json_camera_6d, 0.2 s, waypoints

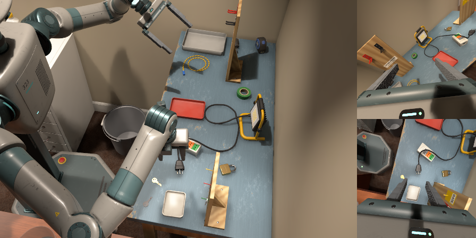R -22 124 1108, 9 46 88, 100 -2 -10, 64. L 3 -327 1342, 75 60 26, -58 80 -17, 128. Camera 1131, 1 -61 -79
{"right": {"position": [-0.022, 0.124, 1.108], "rotation": [0.032, -0.886, 0.462, 0.995, -0.015, -0.098], "gripper": 0.064}, "left": {"position": [0.003, -0.327, 1.342], "rotation": [0.312, 0.027, -0.950, -0.579, 0.798, -0.168], "gripper": 0.128}}

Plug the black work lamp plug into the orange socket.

{"right": {"position": [-0.012, 0.105, 1.142], "rotation": [-0.002, -0.785, 0.620, 0.999, -0.035, -0.040], "gripper": 0.060}, "left": {"position": [0.003, -0.327, 1.342], "rotation": [0.311, 0.026, -0.950, -0.580, 0.797, -0.168], "gripper": 0.128}}
